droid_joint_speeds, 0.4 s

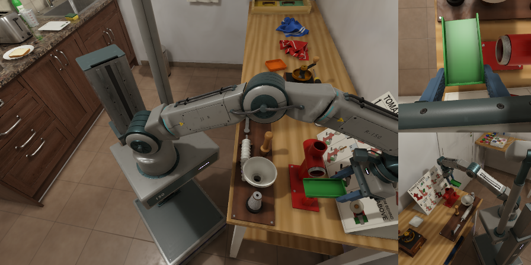R joints -45 58 -18 51 11 96 -14, 538 357 980, -29 -27 -92, -70 71 2, 55. Torso joints 531. Base. Camera 525 -91 1571, -55 34 -76, 60 80 -8

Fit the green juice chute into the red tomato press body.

[-0.05, 0.15, -0.06, 0.06, 0.12, -0.16, 0.09, 0.59, -0.002, 0.000, 0.000, 0.000]
